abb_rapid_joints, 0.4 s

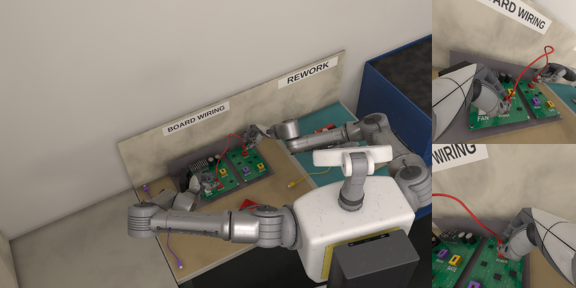R joints 67 25 -88 78 25 -18 114, 709 151 70, -11 69 -71, 98 19 2, 2, tips 16 38 134, 18 63 135, 7 48 68, -11 47 60. L joints 50 84 -92 98 -110 -19 -102, 565 321 68, 22 -79 -57, -97 -25 -3, 3, tips 16 -36 134, 17 -63 135, 7 -49 67, -11 -46 60. Torso joints 730. Base. Camera -628 442 1690, 65 -8 -76, -23 -97 -10
T_ROB_R: MoveAbsJ [66.9,24.7,-88.5,77.6,25.0,-18.4,114.0], vmax, fine, tool0;
T_ROB_R: g_MoveTo 1.8;
T_ROB_R: Set_thumb [16.5,37.6,133.6];
T_ROB_R: Set_index [17.6,62.8,134.9];
T_ROB_R: Set_middle [7.3,48.4,67.6];
T_ROB_R: Set_ring [-10.7,47.1,60.0];
T_ROB_L: MoveAbsJ [50.4,83.7,-91.8,97.9,-110.3,-18.6,-102.3], vmax, fine, tool0;
T_ROB_L: g_MoveTo 3.2;
T_ROB_L: Set_thumb [16.2,-36.4,133.8];
T_ROB_L: Set_index [17.0,-62.9,135.2];
T_ROB_L: Set_middle [6.9,-48.8,66.8];
T_ROB_L: Set_ring [-11.4,-46.5,60.2];
Set_torso [730.3];
Set_base [0.0,0.0,0.0];

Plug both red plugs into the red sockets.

T_ROB_R: MoveAbsJ [67.0,24.9,-88.5,77.7,25.1,-18.3,114.0], vmax, fine, tool0;
T_ROB_R: g_MoveTo 0.0;
T_ROB_R: Set_thumb [20.3,72.8,116.3];
T_ROB_R: Set_index [24.1,27.8,115.9];
T_ROB_R: Set_middle [7.2,48.4,68.0];
T_ROB_R: Set_ring [-10.6,46.5,60.3];
T_ROB_L: MoveAbsJ [50.0,83.5,-91.3,98.2,-109.4,-18.3,-103.4], vmax, fine, tool0;
T_ROB_L: g_MoveTo 0.0;
T_ROB_L: Set_thumb [18.9,-52.7,128.6];
T_ROB_L: Set_index [19.5,-46.6,129.1];
T_ROB_L: Set_middle [6.9,-48.8,67.2];
T_ROB_L: Set_ring [-11.4,-47.0,59.6];
Set_base [-0.1,-0.2,0.0];
